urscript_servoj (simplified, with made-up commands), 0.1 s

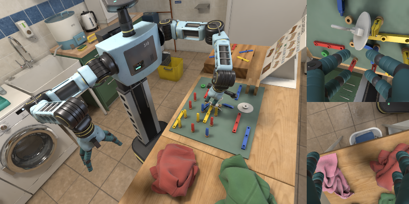R joints -49 84 66 114 -86 108 110, 361 -441 257, 0 0 -100, 0 100 0, 112, tips 19 -66 131, 19 66 131, -19 66 131, -19 -66 131. L joints 90 22 -103 77 -77 103 -22, 447 142 130, -38 26 -89, 16 -93 -34, 22, tips 19 19 131, 19 -19 131, -19 -19 131, -19 19 131. Torso joints 727. Base. Camera 796 -450 776, -62 40 -68, 67 71 -19
right: servoj([-0.8481, 1.4705, 1.1578, 1.9916, -1.5052, 1.8774, 1.9153])
right: rq_move(0)
right: set_thumb([0.019, -0.066, 0.131])
right: set_index([0.019, 0.066, 0.131])
right: set_middle([-0.019, 0.066, 0.131])
right: set_ring([-0.019, -0.066, 0.131])
left: servoj([1.5746, 0.3849, -1.7921, 1.3507, -1.3524, 1.8018, -0.3773])
left: rq_move(205)
left: set_thumb([0.019, 0.019, 0.131])
left: set_index([0.019, -0.019, 0.131])
left: set_middle([-0.019, -0.019, 0.131])
left: set_ring([-0.019, 0.019, 0.131])
set_torso([0.727])
set_base([0.000, 0.000, 0.0000])

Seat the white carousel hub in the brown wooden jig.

left: servoj([1.6207, 0.3979, -1.8298, 1.4610, -1.4125, 1.7389, 0.1602])
left: set_thumb([0.019, 0.020, 0.131])
set_base([0.000, 0.000, 0.0001])
